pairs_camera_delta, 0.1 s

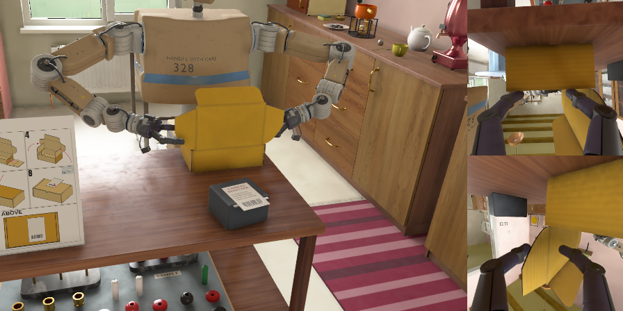R -145 -54 1403, 93 26 -24, 33 -38 86, 46, tips 0 -32 146, 0 31 147. L 78 -78 1551, -92 37 -14, 31 44 -84, 70, tips 0 43 146, 0 -44 146. Base. Camera 1497, 6 -89 -44

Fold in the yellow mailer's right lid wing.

R: position x=-1 y=-9 z=+19 rotation rx=+0.1 ry=+0.1 rz=+0.1 grip=+1 thumb thumb_x=+0 thumb_y=+0 thumb_z=+0 index index_x=+0 index_y=+0 index_z=+0 | L: position x=-1 y=+10 z=+7 rotation rx=+0.5 ry=+0.5 rz=-0.9 grip=+5 thumb thumb_x=+0 thumb_y=+2 thumb_z=+0 index index_x=+0 index_y=-3 index_z=+0 | base forward=+0 left=+0 turn_left=+0.0
